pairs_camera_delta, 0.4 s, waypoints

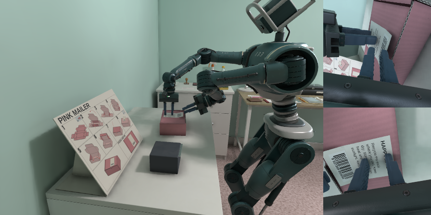R 42 32 1213, 0 96 29, -100 -2 8, 30. L 137 16 1202, -91 37 20, 41 88 24, 11. Base. Camera 483, -1 -95 -30

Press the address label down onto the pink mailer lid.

R: position x=+13 y=-8 z=-3 rotation rx=-0.2 ry=+0.1 rz=-0.5 grip=+1 | L: position x=+26 y=-19 z=-8 rotation rx=-0.1 ry=+0.0 rz=-0.1 | base forward=+0 left=+0 turn_left=+0.0
